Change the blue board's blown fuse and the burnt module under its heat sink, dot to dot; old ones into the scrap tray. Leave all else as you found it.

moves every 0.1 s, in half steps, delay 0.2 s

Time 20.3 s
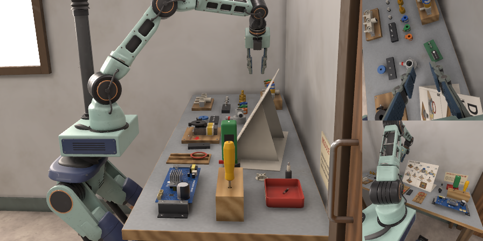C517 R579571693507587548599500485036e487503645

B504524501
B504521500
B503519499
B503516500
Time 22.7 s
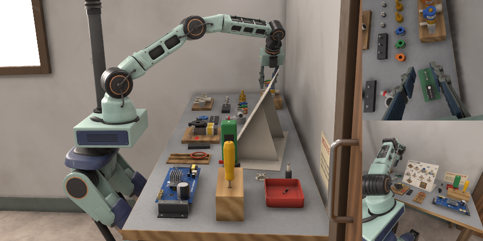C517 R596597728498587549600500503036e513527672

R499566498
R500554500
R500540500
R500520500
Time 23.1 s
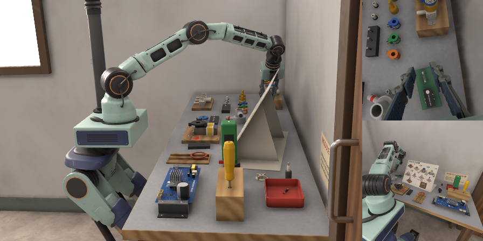C517 R597611728498587550600500503036e515531673

hold
hold
R492512493
R486524487500498500488
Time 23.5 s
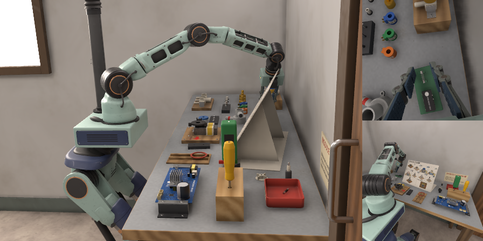C517 R597617728499587550600500503036e516533673

R490530489
R495532496
R499532498
R500524500
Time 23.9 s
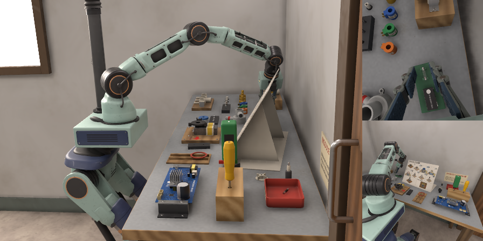C517 R595621726498587550600500504027e515532672

hold
R500504500
hold
R500500500500500500476
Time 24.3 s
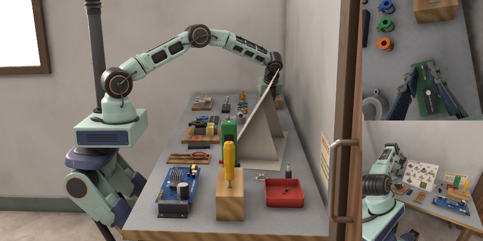C517 R595626726498587550600500504024e516534672

hold
hold
hold
hold
hold
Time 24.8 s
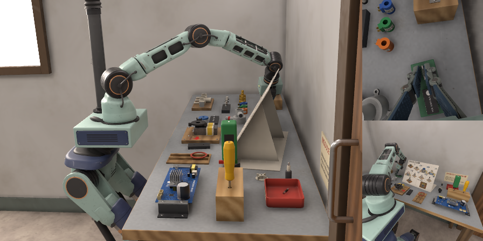C517 R595626726498587550600500504005e516534672

hold
hold
hold
hold
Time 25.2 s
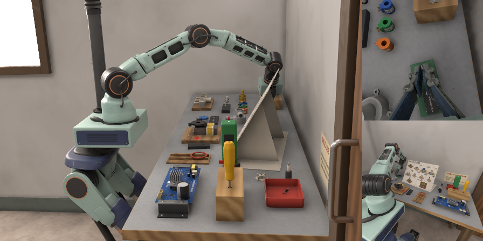C517 R595626726498587550600500504004e516534672

R502488499
R502474499
R500456500
R500442500
R500432500
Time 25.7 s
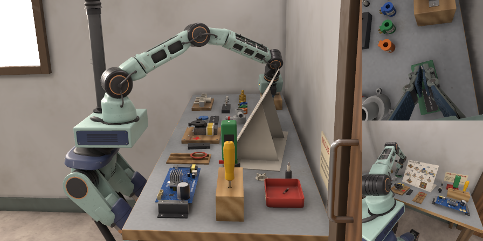C517 R595623726498587550600500504004e516533672

R499432498
R497432495500498500500
R493434488499496498500
R485438472496494497500
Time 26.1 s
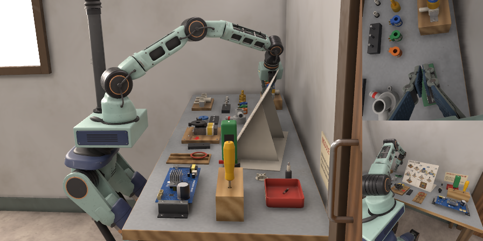C517 R595610726498587550600500504004e513528671

R473444453495490494500
R459462427492482489500
R447476404488476486500e441424474
R437482389484472483500
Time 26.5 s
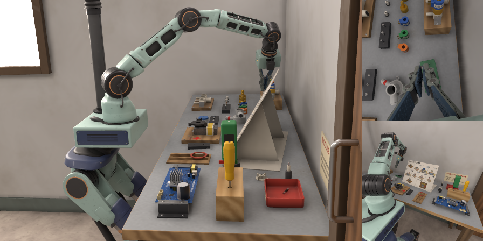C517 R591596720499588548600497508004e508518668

R436486387484472483500
R435488385483472484500
R435488385483470484500
R434488388483468484500
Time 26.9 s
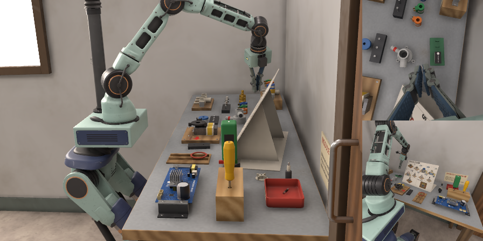C517 R577592694503592538594484530004e494501661

R433490386483466484500
R431492385481464485500
R429492386479462486500
R427494391478460489500
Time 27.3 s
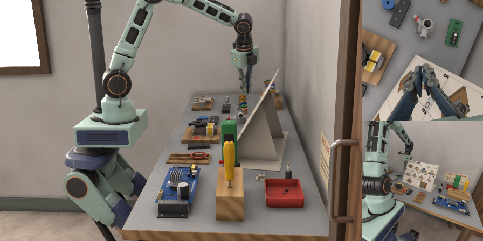C517 R564590673507595529584478550004e478490653

R424494391477454491500
R421496392474450493500
R420498395472448494500
R420500400474446498500
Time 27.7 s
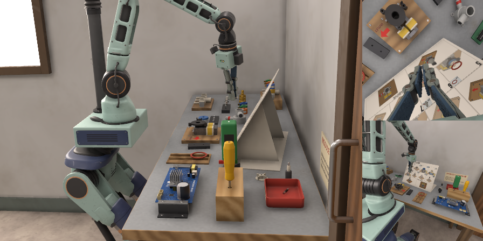C517 R546588646510598515558481579004e462484647

R421502401473444501500
R427504408474442502500
R428504414476442506500
R432506418478442509500
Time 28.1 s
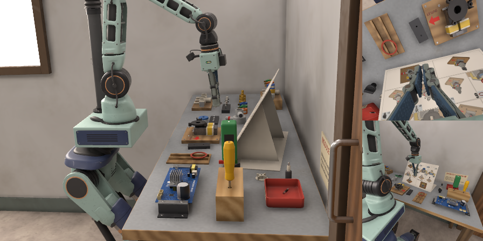C517 R528588624510599500521497598004e447481645

R437510423479442511500
R443512426480442513500
R445514425481442515500
R450518422482442516500
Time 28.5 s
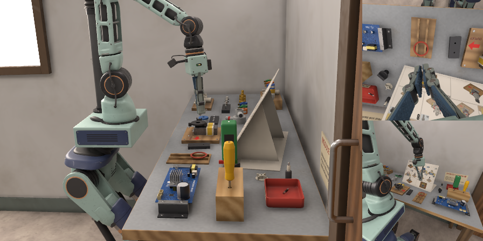C517 R514590607507599489477513597004e437481644

R454522420484442517500
R462526418486442521500
R464530415489442522500
R470532412489442522500
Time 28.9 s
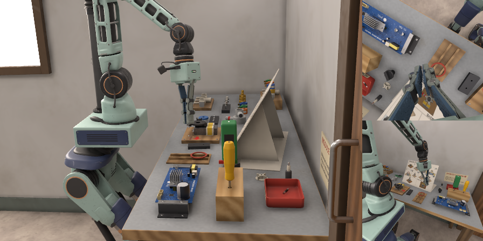C517 R504594593503598480441518579004e436481643

R471534411489444522500
R476532415491448521500
R480532423492452520500
R484532439492462515500
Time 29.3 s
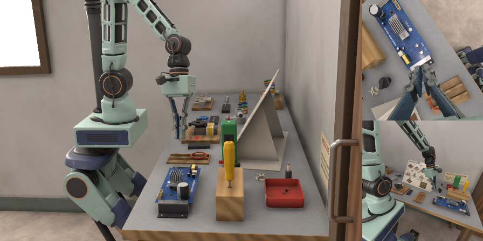C517 R496602572497596472409509541004e446481641

R488536456495472512500
R494536476497484506500
R500534491
R502522499
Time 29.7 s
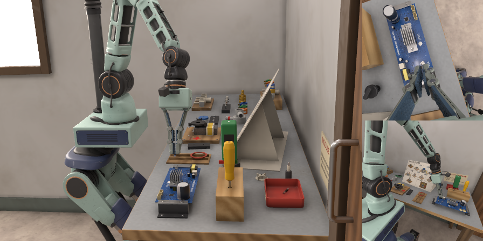C517 R492609560494594467401500516004e458484636

hold
hold
R500498500
R500500500
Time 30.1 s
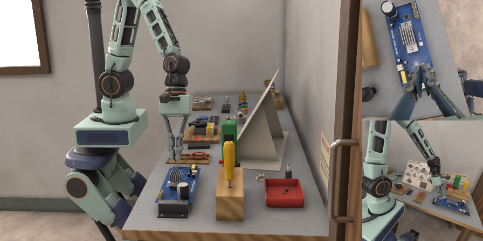C517 R493613559495594466401500515004e462485635

R499512498e514506502
R498522496
R499524498
R499520498
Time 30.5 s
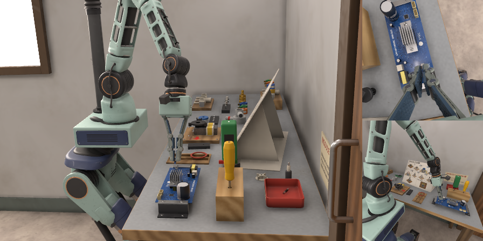C517 R492614559495594466401500515004e463485635

R499518498
R500512496
R500506496496500500500
R499502498492500502500
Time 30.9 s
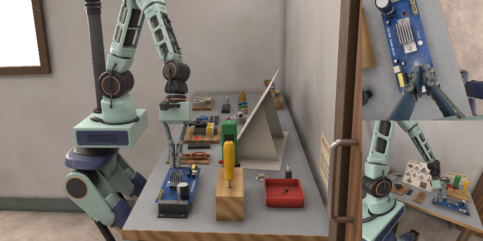C517 R492618559495594466401500515004e468487633

R500504500486500503500
R501506502480500504500
R501506502481500503500
R500506500488500502500
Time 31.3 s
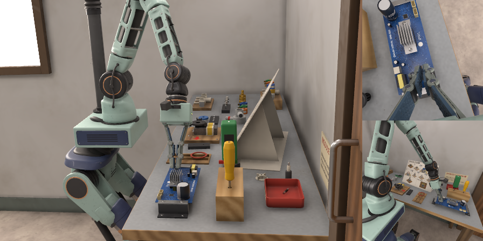C517 R492619558493590458401500515004e471488636

R500508500
R500514500
hold
hold
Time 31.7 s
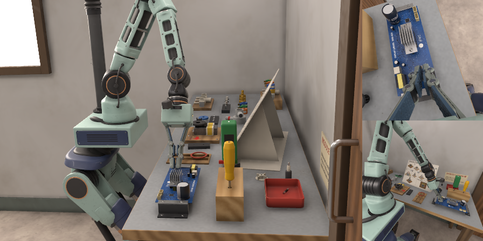C517 R492620559492587450401500515004e479491644

hold
hold
R500502500
R500496500
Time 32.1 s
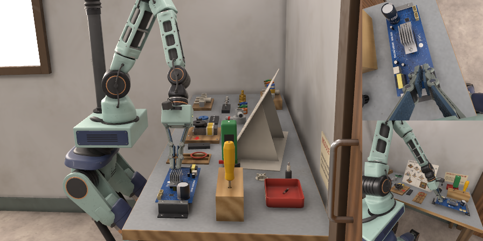C517 R492620559492586450401500515004e479491644

hold
hold
R500500500500500500500
hold
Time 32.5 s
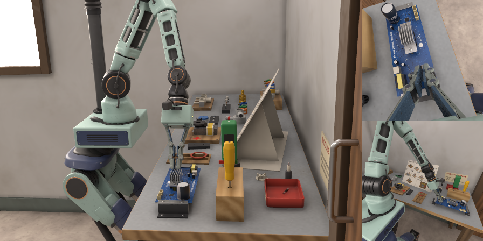C517 R492621559492587451401500515004e479491644

hold
hold
R500500500500500500518
hold
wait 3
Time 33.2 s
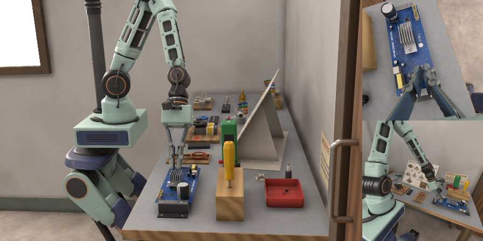C517 R492620559492587451401500515007e479491644

hold
R500482500
R500462500
R500446500
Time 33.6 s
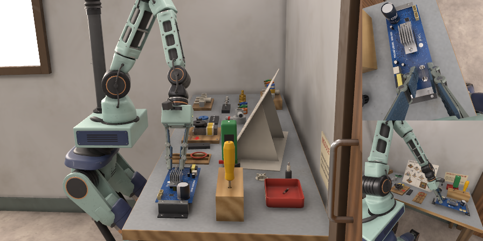C517 R492620559492587451401500515024e479491644

R501438497500500500503
R510434493
R519432485498502501512
R537434472496504502500
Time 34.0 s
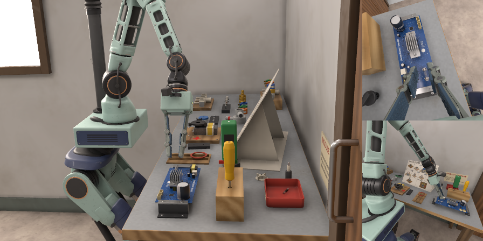C517 R493608559492587451401500515026e466485645

R554434460496504502514
R566432458499504503500
R571432463501504502516
R573434471
